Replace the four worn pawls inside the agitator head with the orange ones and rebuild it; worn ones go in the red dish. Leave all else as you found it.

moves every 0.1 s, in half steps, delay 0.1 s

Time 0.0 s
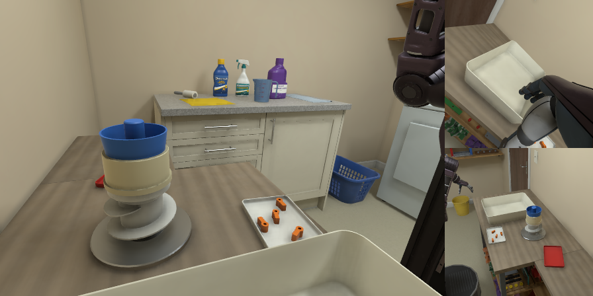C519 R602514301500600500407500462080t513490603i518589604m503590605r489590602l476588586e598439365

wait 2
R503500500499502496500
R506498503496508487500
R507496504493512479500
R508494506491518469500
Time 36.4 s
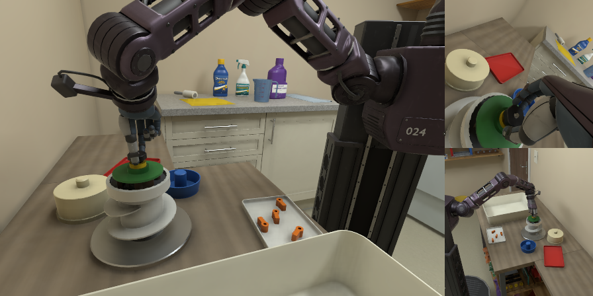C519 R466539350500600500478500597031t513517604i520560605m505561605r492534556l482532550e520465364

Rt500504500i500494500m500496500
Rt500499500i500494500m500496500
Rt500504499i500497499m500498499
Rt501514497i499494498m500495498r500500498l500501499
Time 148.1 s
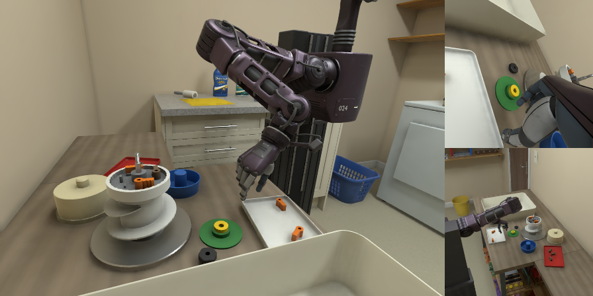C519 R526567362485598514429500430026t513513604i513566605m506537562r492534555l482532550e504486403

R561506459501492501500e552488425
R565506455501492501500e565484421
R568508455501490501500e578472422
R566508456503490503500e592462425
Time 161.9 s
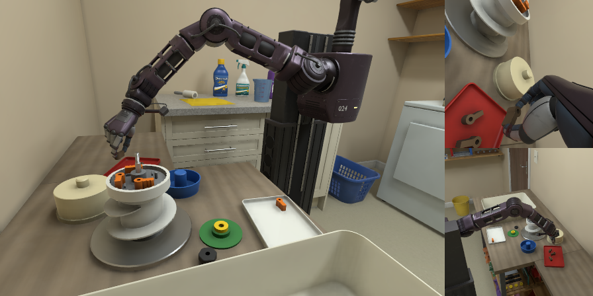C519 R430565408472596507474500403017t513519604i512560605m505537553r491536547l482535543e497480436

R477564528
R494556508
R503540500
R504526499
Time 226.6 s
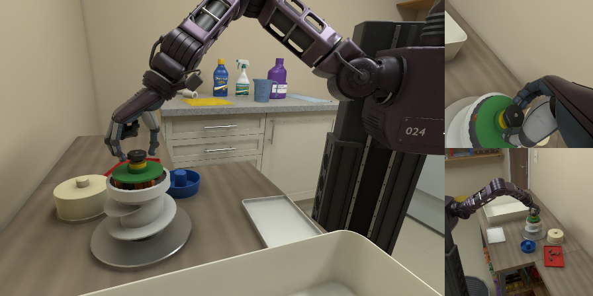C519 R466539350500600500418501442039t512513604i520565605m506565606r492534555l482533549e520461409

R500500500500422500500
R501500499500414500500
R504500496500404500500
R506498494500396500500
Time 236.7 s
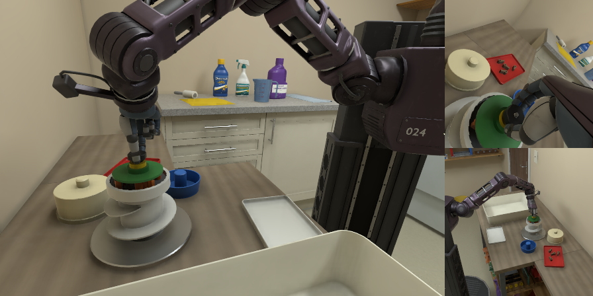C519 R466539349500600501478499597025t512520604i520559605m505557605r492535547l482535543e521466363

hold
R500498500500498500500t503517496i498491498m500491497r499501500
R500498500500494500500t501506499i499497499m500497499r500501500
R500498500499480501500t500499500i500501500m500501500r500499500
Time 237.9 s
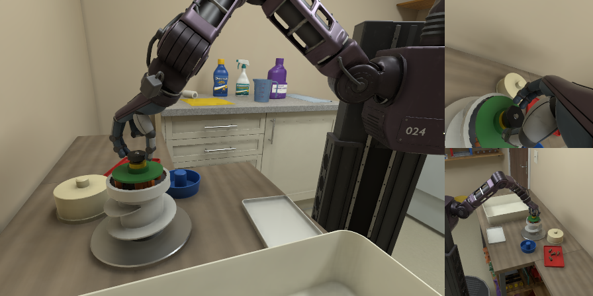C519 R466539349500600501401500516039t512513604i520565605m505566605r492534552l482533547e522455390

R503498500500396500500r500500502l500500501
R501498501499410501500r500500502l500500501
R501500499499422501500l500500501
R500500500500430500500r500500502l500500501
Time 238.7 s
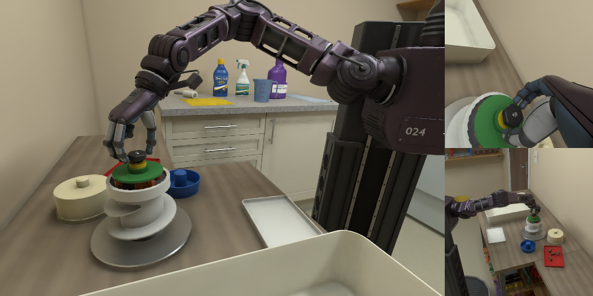C519 R465539350501600500448501415039t512513604i520565605m505565605r492534556l482533549e516477421

R503498494500398500500l500500501
R503498494500392500500
R503498497499408501500
R504498499499446501500
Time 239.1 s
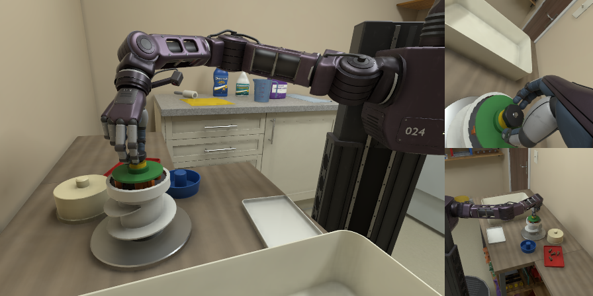C519 R466539349501600499520499402039t512513604i520565605m505565605r492534556l482533550e509494416

hold
hold
hold
Rt500504501i499497501m500496500
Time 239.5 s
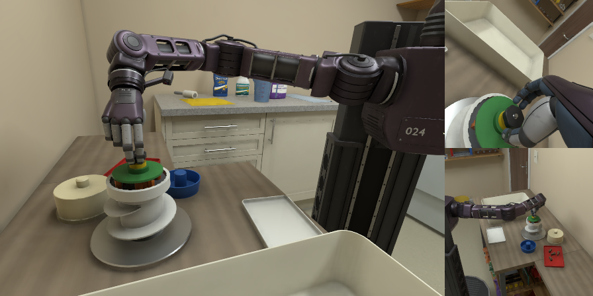C519 R466539349500600500522500403039t512513604i520565605m505565605r492534556l482533550e508495414

Rt500505501i499496501m500495500
Rt500505500i500496500m500495500
Rt500505500i500494500m500495500
Rt500506500i500494500m500495500
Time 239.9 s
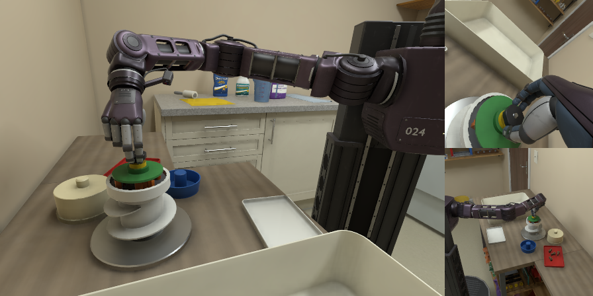C519 R466539349500600500522500403029t512518605i520560606m505559606r492534556l482533550e508495414

Rt500500499m500497500
Rt501507499i499497499m500497499r500500499l500500499
Rt501516496i499494498m500493497r500500497l500500498
R503500500500502500500t502525493i499490497m499490496
R501500499501536501500t502523493i499490497l501500498
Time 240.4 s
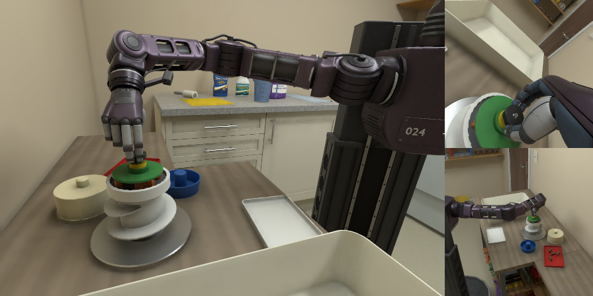C519 R466539349500600500520500402026t512519604i520558605m505557605r492534553l482533548e508495414

R501500499501578501500t503524493i499488497m499489496r500500498l501501498
R503498500501602501500t503523493m500489496r500500498e534426542
R501500501500602500500r500500498l500500498
R501500499500596500500
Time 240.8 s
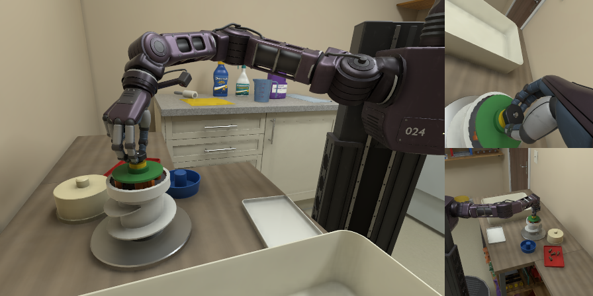C519 R466539350500600501461501408025t512520604i521559605m505557605r492534551l483534547e514482421

R501498499499586501500r500500498l500500498
R501498499499580501500e532382414
R503498497499578501500
R504500496500576500500r500501498l500501498e523434407
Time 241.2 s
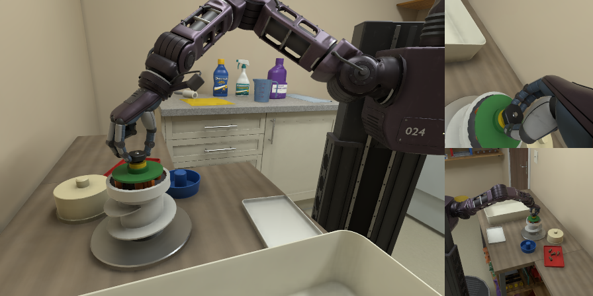C519 R466539350500600501414500449025t512520605i521558605m505557605r492534549l482534545e521459406

R503500497500578500500
R501498499497590500500
R501498499499604501500e493504439
R500500497499612501500t505523493r499501499e482520442
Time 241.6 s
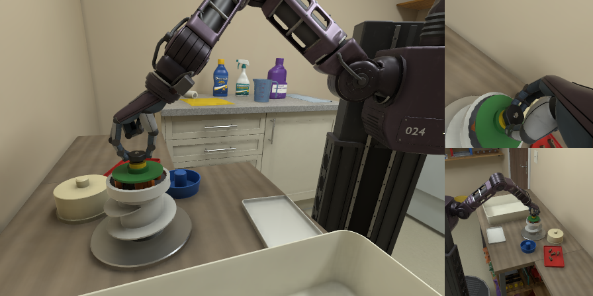C519 R466539350500600500400500502025t511520604i521558605m505557605r492535548l482535543e522455393

R501498499500612500500
R500498500500614500500
R501500499500612500500e491532412
R501498499500612500500t507524493e498534402
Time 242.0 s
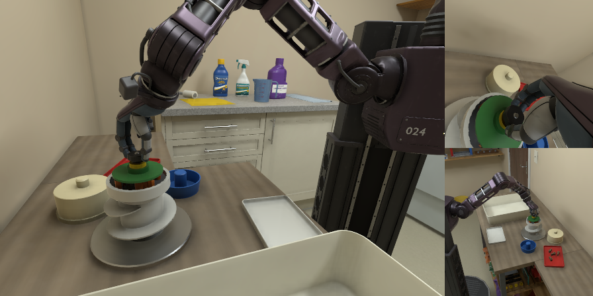C519 R466539350500600501431499572025t510520605i521558605m505557605r491535547l482535543e520460378

R501498499500610500500e503540401
R501498499499578499500e501534431
R501498499497536500500
R501498499
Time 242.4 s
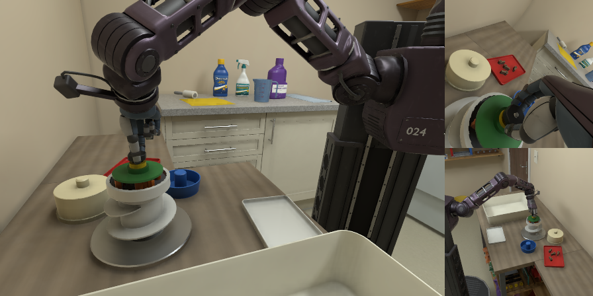C519 R466539349500600501477499597025t512520605i521558606m505558605r491535547l482535543e520465364

Ri497487496
R500498500499502499500
hold
hold
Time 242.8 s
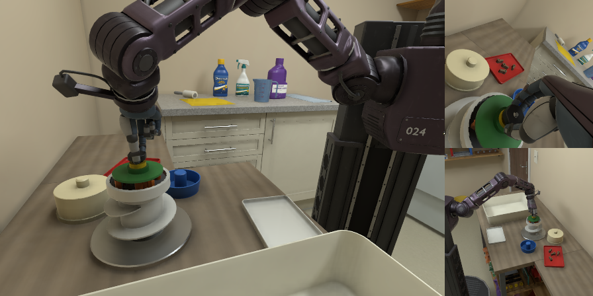C519 R466539349500600501478499597025t512520605i520559606m505558605r491535547l482535543e520466363

R501498499499498499500t503514497i499492498m500493498
R500498500499494499500t501502500i500499500m500499500
R500498500499480499500t500498500i500502500m500502500
R500498500499462499500t500496500i500504500m500504500
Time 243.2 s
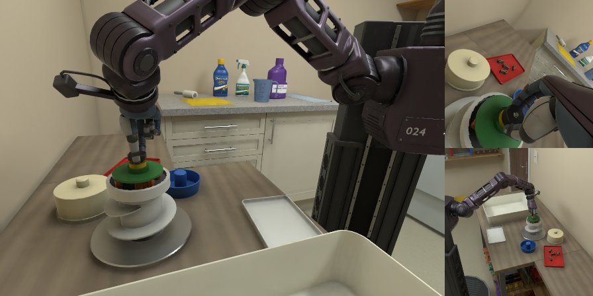C519 R466539349500600501472499596028t512519605i520560606m505559606r491535547l482535543e521465364

R500500500499434499500t500493500i500507500m500507500r500500501l500500501
R501498501499412499500m500507500r500498503l500499503e499468578
R504496501500398500500t500497500i500503500m500504500r500499505e493474603
R503498500499394501500r500499503l500499505
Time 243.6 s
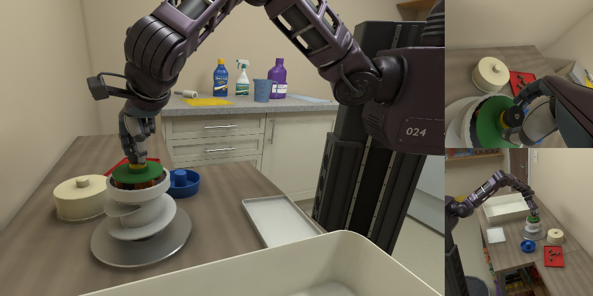C519 R466539349500600501425500566041t512512605i520566606m505566606r491534550l482534545e521458378

R503500500499394501500i500499500m500499500r500500502
R503498500500396500500r500500502l501499503e504488583
R503498500500396500500
R501500501500398500500r500500502
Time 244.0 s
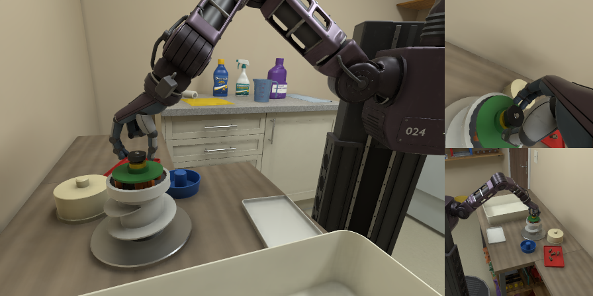C519 R466539349500600500400500497040t512513605i520565606m505565606r491534553l482533549e522456395

R501500501500410500500r500500502l500500501
R500498500500422500500
R501498499500428500500r500500502
R500500500500428500500r500500501
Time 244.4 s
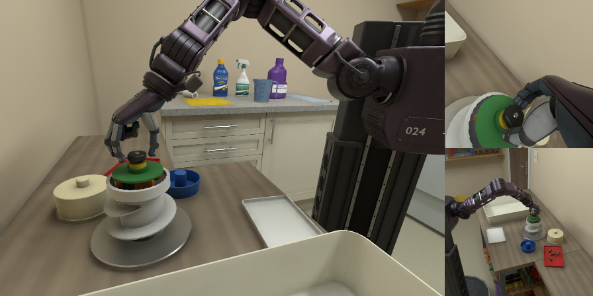C519 R466539350500600500418500443040t512513605i520565606m505565606r492534555l482533550e520461409

R500500500500424500500
R503500500501418501500
R504500496501406501500
R504498496501396501500
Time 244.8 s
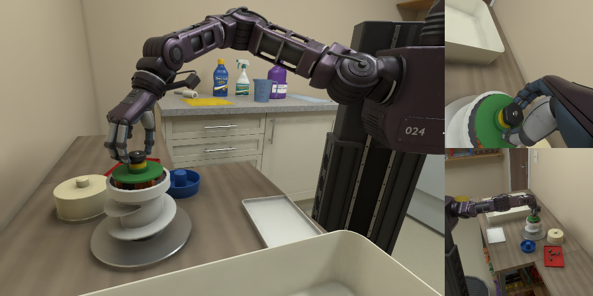C519 R466540350500600501462501407040t512513605i520565606m505565606r492534555l482533550e514482422

R503498494500392500500
R503496497500408500500
R503498497500448500500
hold
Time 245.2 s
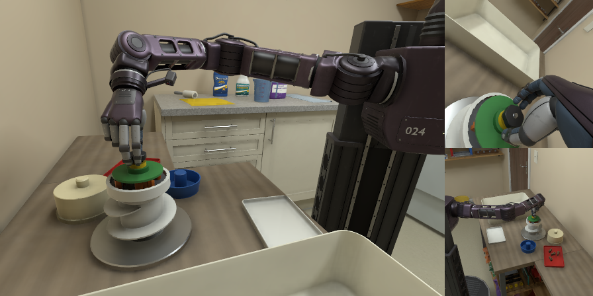C519 R466539349501600500521500402040t512513605i520565606m505565606r492534555l482533550e508495414

R504498501501498501500
hold
Rt500504500i500496500m501496500
Rt500506500i500494500m501494500
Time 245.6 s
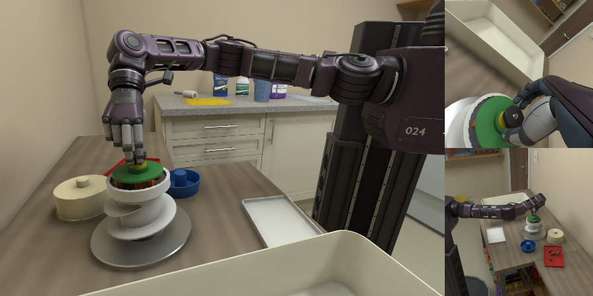C519 R466539349500600500522500403036t512514605i520564606m505564606r492534555l482533550e508495414

hold
Rt500506500i500494500m500494500
Rt500500499i500494500m500494500
Ri500498499m500496499
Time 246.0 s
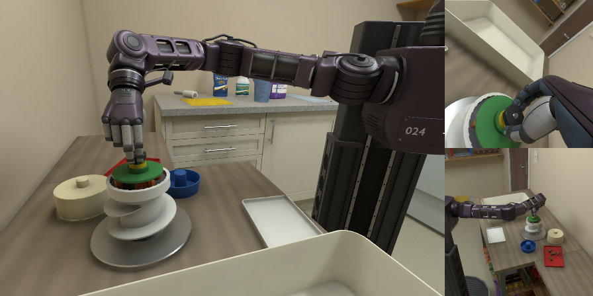C519 R466539349500600500522500403028t512517605i520559606m506559606r492534555l482533550e508495414

Rt501509498i500496498
R501500501t502519496i499493498m499494497r500500498l501500498
R501498501500502500500t503526493i499489497m499490496
R503498500500536500500r500500497
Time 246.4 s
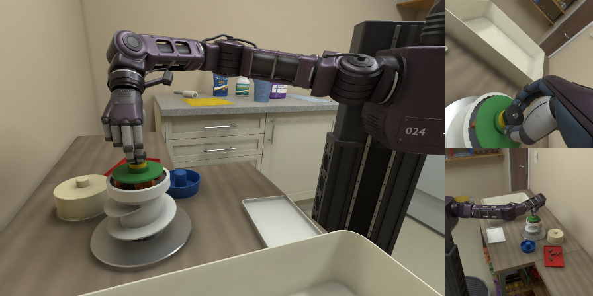C519 R466539349500600500522500402026t512519604i520558605m505558605r492534554l482533549e508495414

R501500499500578500500i499487497m500489496l501500498
R503500500501600501500r500500498e534428542
R501500501501604501500i498488497r500500498l500500498
R503500500499596501500
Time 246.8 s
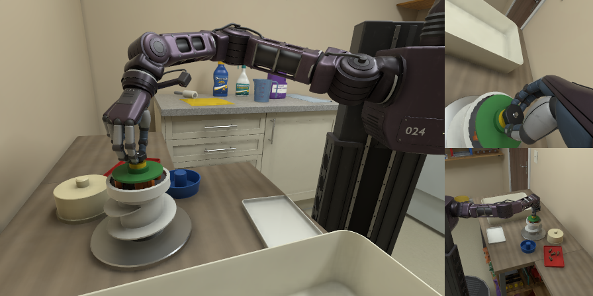C519 R466539350500600501461501408025t512520604i521558606m506558605r492534552l483533547e514482421

R503498500499586501500t503522493i497487496r500500498l500500498
R501498499499580501500e532384414
R501498499500578500500r500500498l500501498
R503500497500576500500e521434408
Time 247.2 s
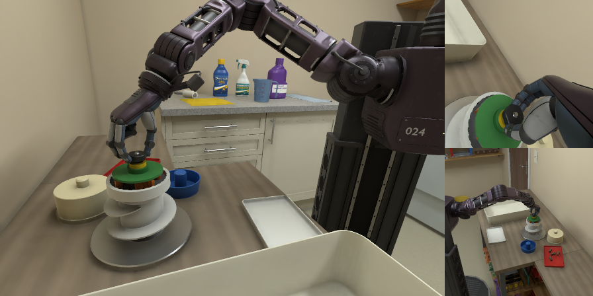C519 R466539350500600501417500444025t512520604i520558605m506558605r492534550l482533545e521459407

R503500497500578500500e506476441
R501498499499590501500t504522493r500501499l500501499
R501498499499602501500e498496428
R501498499499610501500
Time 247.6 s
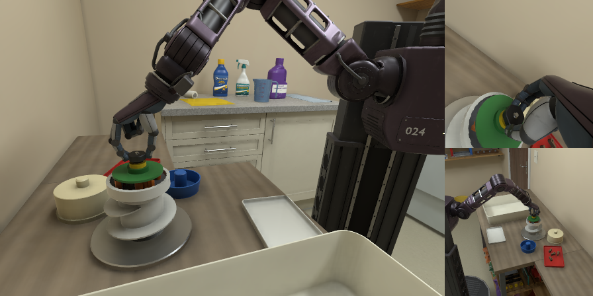C519 R466539350500600500401500511025t511519604i520558605m506558605r492534548l482534544e522455393

R501498499500614500500
R501498499500614500500t505523493i499488497r500501499l500501499e489526412
R501498499500614500500e490532411
R501498499500614500500e490542414
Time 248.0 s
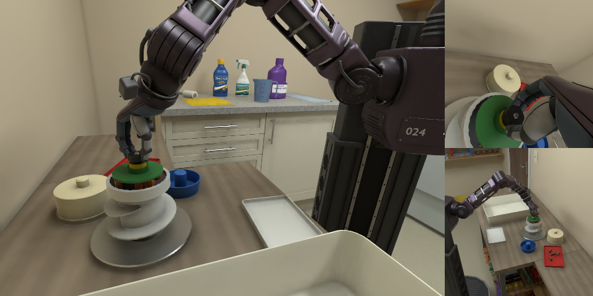C519 R466539350500600501431500572025t511519604i520558605m506558605r492535547l482535543e521459376

R501500499500610500500e494550412
R501498499500576500500e500538435
R503498497499534501500
R501498499497508500500
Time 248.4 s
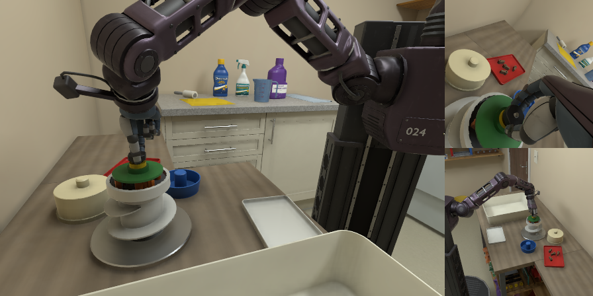C519 R466540349500600501478499597025t511520604i521558606m506558606r492535547l481535543e521466363

Rt506522493m499488495r499501499
hold
Rt504514497i498492498m499493498
R501498499500498500500t500502500i500499500m500499500r501499501
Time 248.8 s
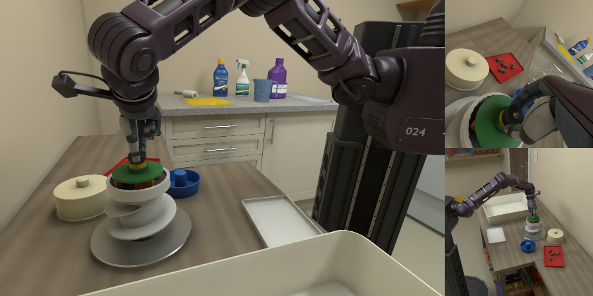C519 R466539350500600501478499598025t512520604i520558606m505558605r491536547l481536543e520466363

R501498499500490500500t499498500i500502500m501502500
R501498499497474500500t499496500i501503500m501504500
R500498500497452500500t500493500i500507500m501507500r500500501l500499501
R500498503500426500500i499506499m500506499r500498502l500498502
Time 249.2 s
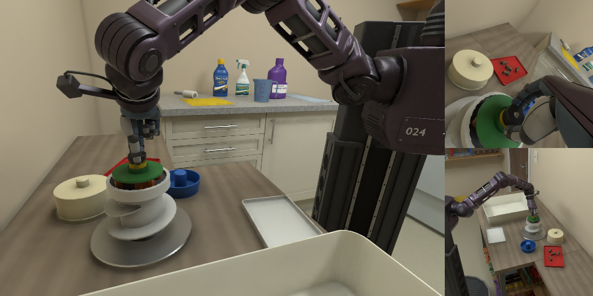C519 R466540349500600500461500592034t511516604i521562606m506562606r492535548l481535543e522462366

R503498503500406500500t501497500i499504499r499499505l501498505e497468582
R503498500500398500500i499500500m499501500l500499503
R501500499500396500500t501501500i500499500r500500503l500500502
R501498499500394500500m500499500r500500502l500500501
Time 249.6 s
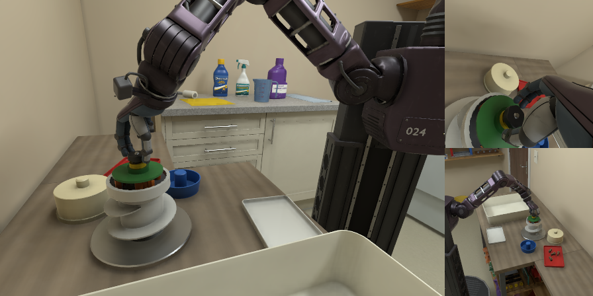C519 R466539349500600500411500546040t512513604i520566605m505566605r492534552l481533547e522456382

R503498500500394500500r500500502
R503500500500396500500l500500501
R503500500500400500500r500500502l500500501e499512575
R503500500500412500500l500500501
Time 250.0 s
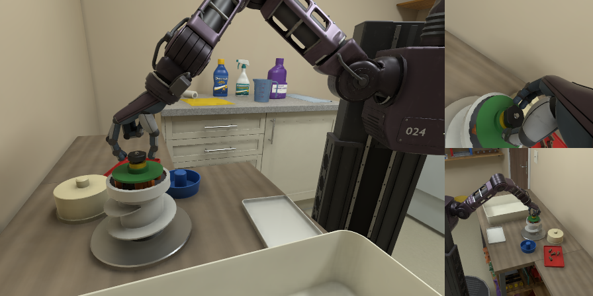C519 R466540349500600501403500474039t512513604i520565605m506565605r492534554l481533548e522456399

R500498500500420500500l501500501e487538572
R500498500500424500500l501499502
R500500500500424500500l500500501
R501500501500420500500l500500501
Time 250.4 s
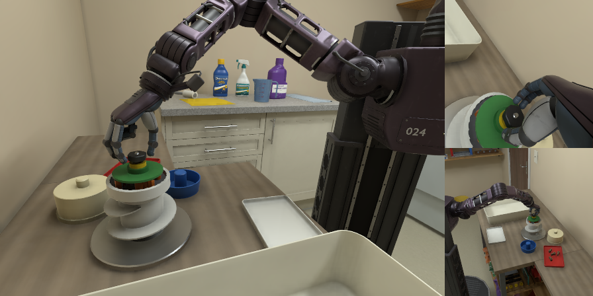C519 R466539350500600500431500428039t512513604i520565605m506565605r492534555l482533550e518468416

R503500500500412500500
R504498496501402501500
R503498494501394501500
R503496494499394501500
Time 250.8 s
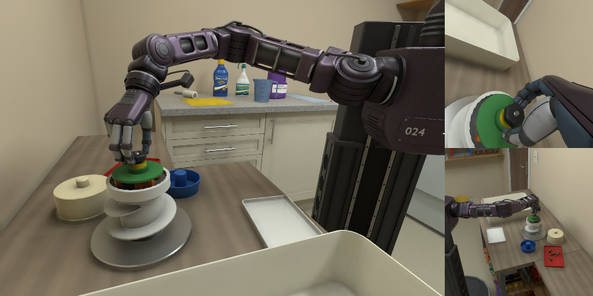C519 R466540350500600501489501401039t512513604i520565605m506565605r492534555l482533550e512490420

R503498497499426501500
R504498499500464500500
hold
R503498503501500501500
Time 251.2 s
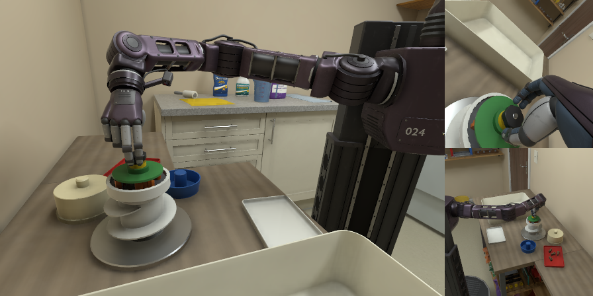C519 R466539349501600500523500403039t512513604i520565605m506565605r492534555l482533550e508495414

hold
R500500500
R501500499t500505500i500495500m500495500
hold
Rt500505500
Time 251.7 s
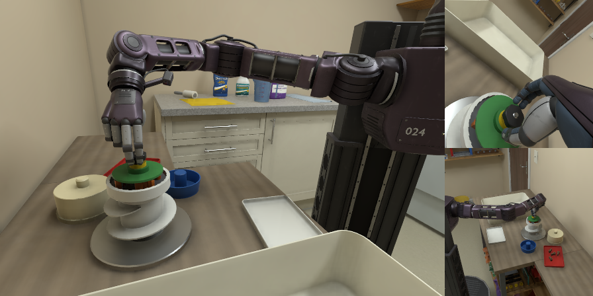C519 R466539349500600500522500403035t513515605i520563605m506563605r492534555l482533550e508495414

Rt500504500i500495500m500495500
Rt500499500m500495500
Ri500501500m500495500
Rt501511498i499496499m499496499
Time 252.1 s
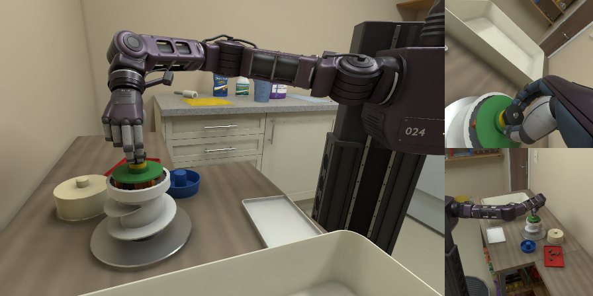C519 R466539349500600500522500403029t512517605i520559605m506559606r492534555l482533550e508495414

Rt503526492i498489497m499491496r500500498l500500498
Rt503531489i498485496m499487494l501500498
Rt503525492i499488497m500488495r500500497
R503498497500518500500t503525492i499486496m500487495l501501498
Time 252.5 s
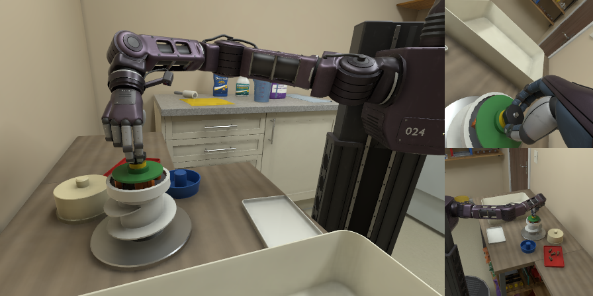C519 R466540350500600500522500403025t512520604i520558605m505558605r492534553l482533548e508495414

R501498499500560500500t503526491r500500498
R503500500501594501500t503528490i498486496m499487495r500500498l500500498
R503500500501604501500r500500498l500500498e534418531
R501500501500600500500t504531488i497484495m499485494r500500498
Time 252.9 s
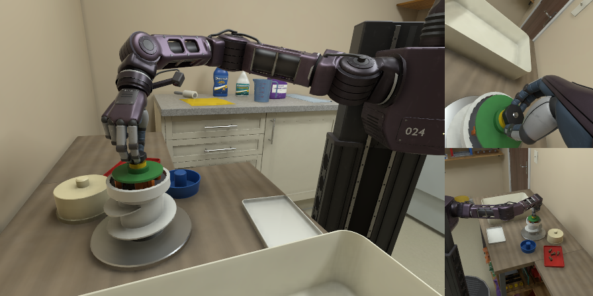C519 R466540350500600501478501403025t511520604i520558605m505557605r492534551l482534546e514485422

R500498500499590501500t505534485i497482494m500483492r500500498l500500498
R500498500499582501500r500500498e531386435
R501498499499576501500r500501498l500501498
R503500497500578500500e523422409
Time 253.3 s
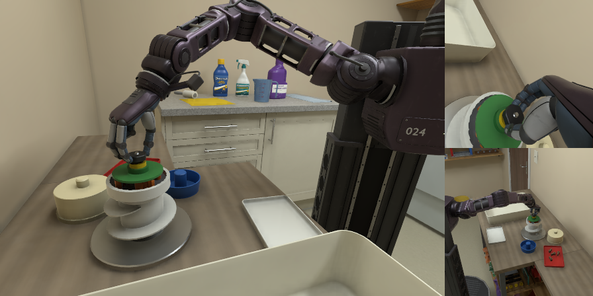C519 R466539350500600500421500438025t512520604i519558605m506557605r492534549l482534544e520462410

R503500497500580500500e508466438
R501498499499582501500
R501498499499596501500t506534485r499501499
R501498499500608500500e491500424
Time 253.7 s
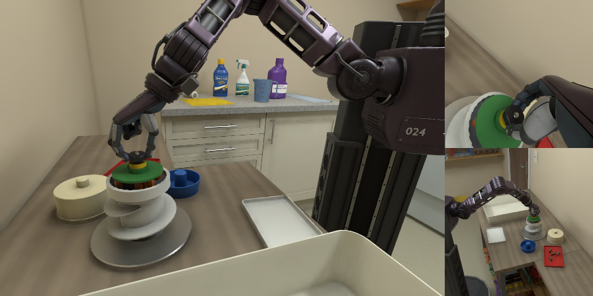C519 R466540350500600501401500483025t511520604i519558605m506557605r492534548l482535543e521457398

R501498499500616500500
R501498499500618500500e490518408
R501498499499616501500e493526405
R503498500500608500500t509535485r500501500e496530408
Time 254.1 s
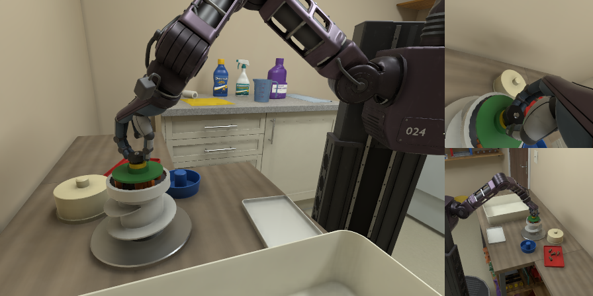C519 R466540349500600500425500566024t509520604i519557605m506558605r491535547l482535543e520460380

R503498500500572500500
hold
R503498500497506500500
hold
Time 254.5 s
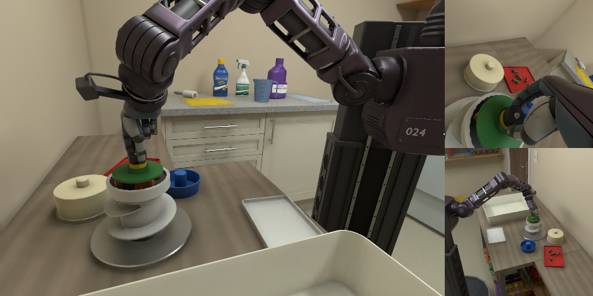C519 R466540349500600500450500586024t508521604i520557605m507558605r491536547l482535543e519462372

R503498500500502500500t512535485m498481492
hold
hold
Rt512535484i498482494
